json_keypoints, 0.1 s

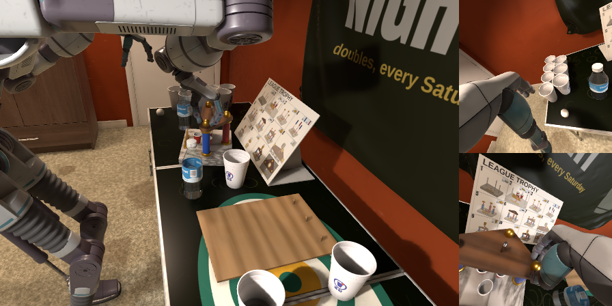R 542 101 180, 2 -1 -100, 87 -49 2, 27, tips 18 33 152, 33 80 154, 8 81 153. L 314 581 284, 2 2 -100, -87 -50 -3, 119, tips 21 14 152, 30 -130 154, 6 -130 154. Base. Camera 333 -846 624, 26 81 -52, 96 -28 5
{"right": {"points": [539.9, 102.3, 299.9, 521.5, 112.3, 179.4, 562.5, 89.3, 180.4], "thumb": [17.5, 33.3, 152.2], "index": [32.7, 79.9, 153.7], "middle": [8.4, 81.4, 153.3]}, "left": {"points": [311.7, 578.9, 403.8, 253.8, 546.5, 282.1, 374.1, 615.8, 285.7], "thumb": [21.4, 13.5, 151.9], "index": [29.9, -129.6, 153.6], "middle": [5.8, -130.1, 154.5]}, "base": [0.0, 0.0, 0.000]}

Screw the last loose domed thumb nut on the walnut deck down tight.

{"right": {"points": [540.5, 98.8, 301.1, 517.7, 99.3, 180.9, 565.8, 99.1, 181.4], "thumb": [18.5, 32.3, 152.2], "index": [32.7, 81.9, 153.7], "middle": [8.4, 81.6, 153.5]}, "left": {"points": [312.0, 578.5, 404.0, 254.0, 546.2, 282.2, 374.4, 615.6, 285.9]}, "base": [0.0, -0.2, 0.000]}
